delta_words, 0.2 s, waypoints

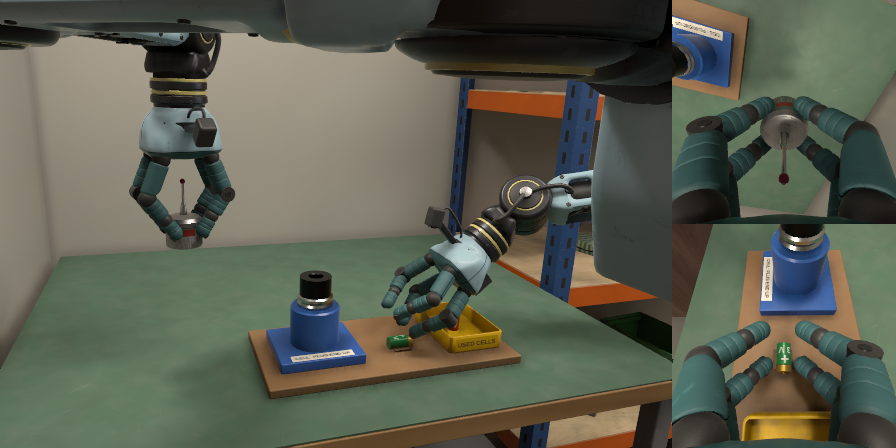R 99 299 670, -73 64 -23, -30 0 95, 20, tips 19 -19 130, 19 17 130, -19 17 130, -19 -19 130. L -170 166 605, 0 100 0, -85 0 -53, 15, tips 19 15 129, 19 -16 130, -19 -16 129, -19 16 130. Base. Camera 358, 1 26 97, 100 -3 0

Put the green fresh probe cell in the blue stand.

R down 16 tipaway 0 open 7t500497501i500504501m500504501r500497501 L right 0 close 14t498484493i506529483m506528484r506470482 B500500500
